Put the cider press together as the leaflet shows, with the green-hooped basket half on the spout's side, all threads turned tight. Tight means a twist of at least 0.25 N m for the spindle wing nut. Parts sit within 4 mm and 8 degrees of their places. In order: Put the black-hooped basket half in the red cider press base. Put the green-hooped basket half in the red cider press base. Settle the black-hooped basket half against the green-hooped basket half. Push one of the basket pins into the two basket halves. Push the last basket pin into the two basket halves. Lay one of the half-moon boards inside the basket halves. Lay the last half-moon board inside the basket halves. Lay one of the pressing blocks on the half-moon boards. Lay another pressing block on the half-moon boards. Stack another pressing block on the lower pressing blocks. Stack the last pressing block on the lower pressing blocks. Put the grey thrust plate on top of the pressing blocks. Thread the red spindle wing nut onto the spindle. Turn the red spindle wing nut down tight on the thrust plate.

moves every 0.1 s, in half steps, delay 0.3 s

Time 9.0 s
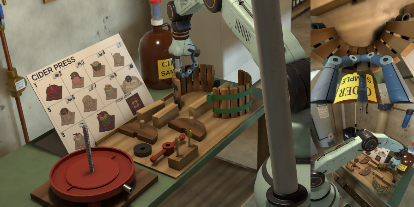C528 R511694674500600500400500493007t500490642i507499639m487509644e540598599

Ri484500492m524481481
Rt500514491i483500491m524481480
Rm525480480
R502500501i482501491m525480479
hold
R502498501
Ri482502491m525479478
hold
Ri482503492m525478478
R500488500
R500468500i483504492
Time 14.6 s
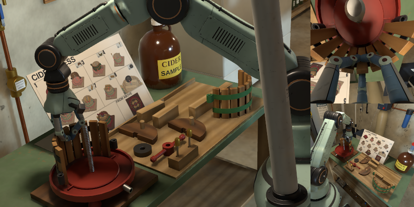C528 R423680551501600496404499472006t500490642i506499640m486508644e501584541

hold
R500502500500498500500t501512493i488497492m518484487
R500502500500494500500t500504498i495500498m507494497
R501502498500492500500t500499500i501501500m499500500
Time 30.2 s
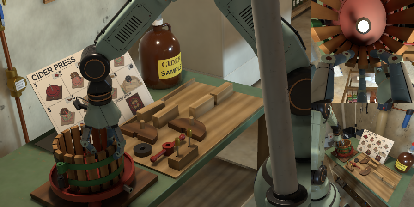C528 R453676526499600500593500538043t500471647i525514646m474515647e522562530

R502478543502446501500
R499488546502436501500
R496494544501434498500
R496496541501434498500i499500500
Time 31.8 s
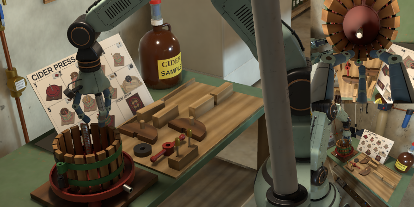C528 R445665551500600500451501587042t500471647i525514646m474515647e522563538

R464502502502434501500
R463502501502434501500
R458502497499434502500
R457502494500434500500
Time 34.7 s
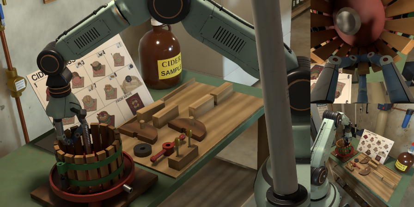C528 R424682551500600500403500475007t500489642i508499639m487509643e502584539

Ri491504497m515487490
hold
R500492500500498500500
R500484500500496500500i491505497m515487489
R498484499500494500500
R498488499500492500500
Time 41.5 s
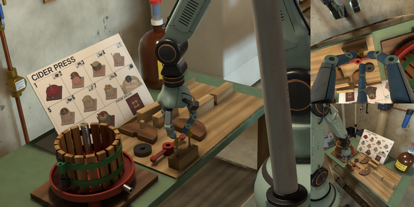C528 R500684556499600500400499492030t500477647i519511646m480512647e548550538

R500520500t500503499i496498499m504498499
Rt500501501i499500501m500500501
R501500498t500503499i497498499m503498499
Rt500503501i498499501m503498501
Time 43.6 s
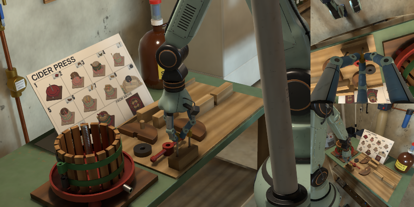C528 R500686557500600500400499492012t500486646i512507646m489507647e544552540

R492414494t500508496i490495494m510493494
R481406489500502497500t500509495i488494493m511492493
R464412482t500510495m512492493
R445424473498504499500
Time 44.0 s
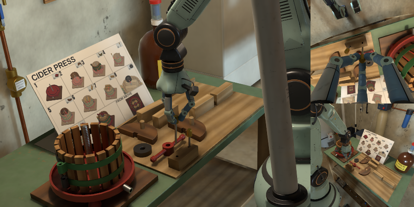C528 R500668556499600500400499492011t500486646i512507646m488507647e559547533

R428444464498506499500m512493493
R417464458498506499500
R409480455498506496500
R408490454497508498500
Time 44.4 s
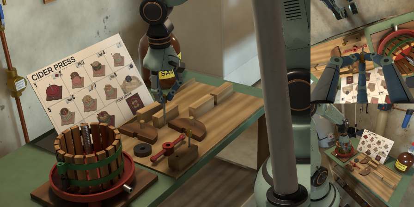C528 R491653552500600500400500495011t500486646i511507646m488506647e563546531

R409494455498508499500
R410494454500506500500
R410494454500506500500
R408494454497508500500t500508496i491494495m510494494
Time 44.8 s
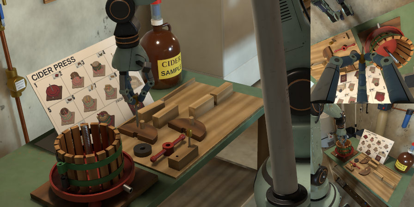C528 R472648542503600499400503500011t500486646i511507646m488506647e550549533

R409496455497508500500t500509496i490493494m512493493
R408496454498508499500i489493494
R408498454500506500500t500510496
R411502456500506500500
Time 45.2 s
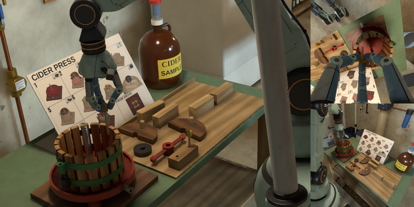C528 R452647533504600499400504506011t500486646i511507646m488506647e534555532

R417510458500506500500
R426522462500506500500
R451528475499504502500
R475528487499502502500
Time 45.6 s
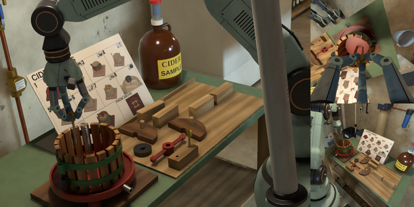C528 R432646523505600499401505511011t500486647i512507646m488507646e516566528

R492518497t500508496i490494495m510493494
Rt500507497i492495496m508494496
hold
hold
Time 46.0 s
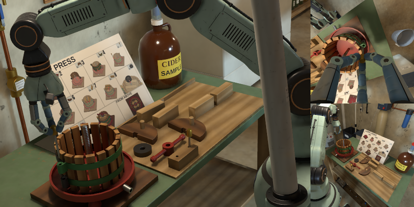C528 R423652518506600499401506513011t500486647i512507646m488507646e505576525

R500502500m509494495
R500506500
R499510502
R500512503501500498500
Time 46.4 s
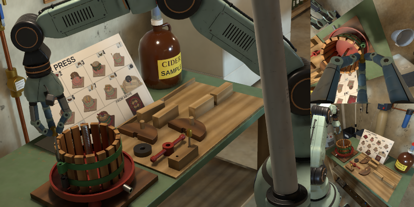C528 R423653518505600498401505513012t500486647i512507646m488507647e505576525

R500512503
R499512502
R500512500
R500510500
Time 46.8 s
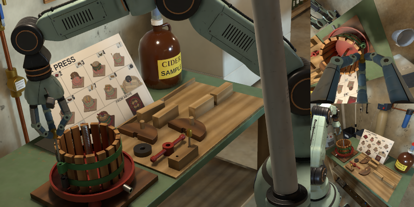C528 R423655518506600499401506513012t500486647i512507646m488507647e505577525

R500510500
R500510500
R500510500
R500510500
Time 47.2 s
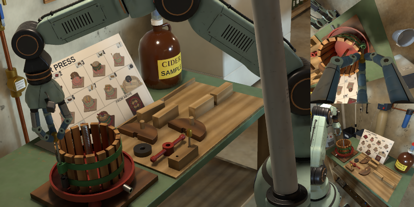C528 R423657519506600499401506513012t500486647i512507646m488507647e504578525

R500512500
R500512500
R500512500
R500512500
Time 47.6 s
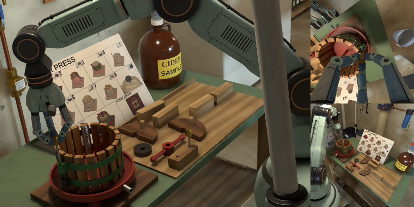C528 R423660518506600499401506513012t500486647i512507646m488507647e504578525

R500512500
R500510500
R500510500
R500510500
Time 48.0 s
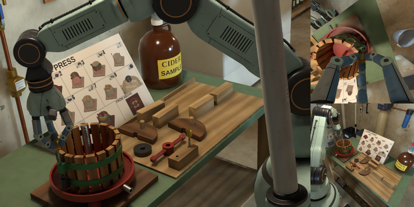C528 R423662518506600499401506513012t500486647i512507646m488507647e503579525

R502512501
R502512501
R500512500
R500512500
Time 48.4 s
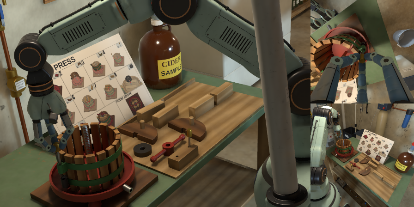C528 R423665518506600499401506513012t500486647i512507646m488507647e503579525

R500510500
R500510500
R500510500
R500510500
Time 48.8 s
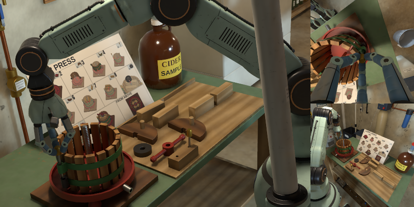C528 R423667519506600499401506513012t500486647i512507646m488507647e502580525

R500512500
R500512500
R500508500
hold
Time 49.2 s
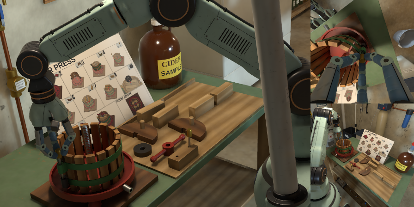C528 R423670519506600499401506513012t500486647i512507646m488507647e502581525

hold
Ri493495496m508494495
Rt500503498i497498498m504497498
R500500497t500499500i501500500m499500500
R498498496t500498500i502501500m498501500
R497496498t500496500i504502500m496502500
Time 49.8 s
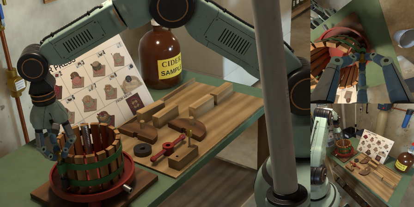C528 R423671519506600499401506513012t500486647i512507646m488507647e501581525

R497496498t500490500i508505500m491505500
R497496498t500492500i507504500m492505500
R498496499m495503500
R500496500
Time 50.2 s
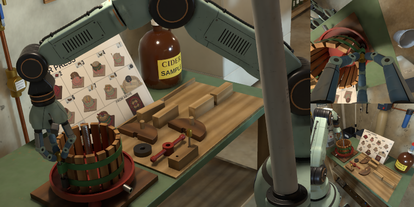C528 R423671518506600499401506513016t500484647i514508646m486508647e501581525

hold
R500498500
hold
hold
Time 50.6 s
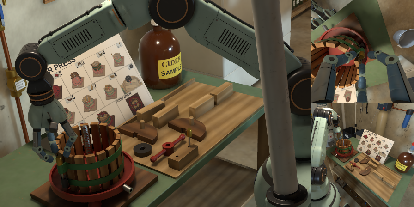C528 R422670518506600499401506513032t500476647i520512646m479512647e501582524

R507482500500502500500
R520466499500506500500t500501500i499500500m501500500
R549468500500512500500
R577484503502520501500
R594494510502526501500
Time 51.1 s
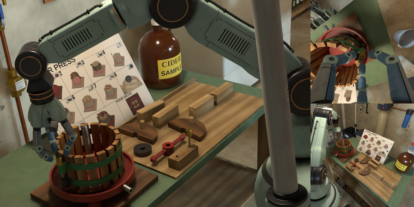C528 R423667518506600499401506515032t500476647i521512646m479512647e504579525

R604498515503528500500
R605500521501528498500
R606502526500530500500
R603504534500532500500
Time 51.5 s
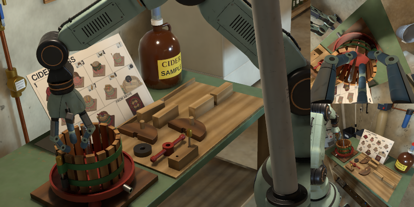C528 R440664519504600499405504530031t500477647i520512646m480512647e519564527

R600504539503532500500
R595508545503532500500
R592512553500530500500
R586516558500530500500
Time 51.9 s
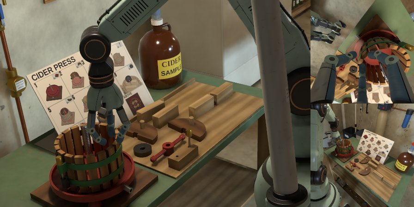C528 R461665524503600499412503548030t500477647i520512646m480512647e532556530

R583520563503530500500
R578526570503530500500
R571532572502528501500
R568538577502528501500
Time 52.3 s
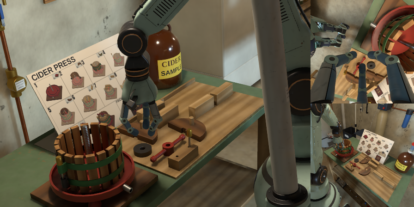C528 R481667535502600499426502567030t500477647i520512646m480512647e547550532

R561540577503526500500
R555542578503526500500
R547540575503524500500
R534530559503516500500
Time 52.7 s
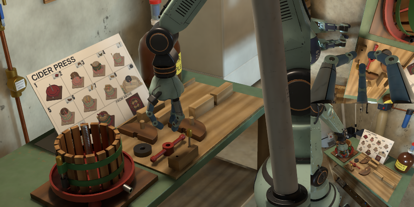C528 R499675553500600499445501583030t500477647i520512646m480512647e553548536

R523520541503510500500
R511510520
R503502507500502500500
hold
